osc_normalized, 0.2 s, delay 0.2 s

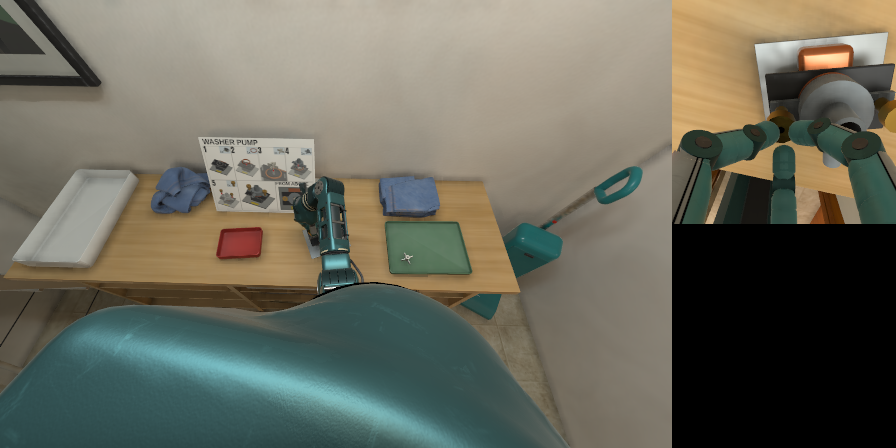R 443 280 124, 0 -1 -100, 17 -99 1, 11, tips 0 -13 152, 12 7 152, -12 7 152. Base. Camera 89 26 885, 46 21 -87, 41 -91 0

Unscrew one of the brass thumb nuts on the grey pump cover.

[0.002, 0.002, -0.015, 0.004, -0.004, -0.566, 0.86, 0.000, 0.000, 0.000, 0.000, 0.000, 0.000, 0.000, 0.000, 0.000, 0.000, 0.000, 0.000]
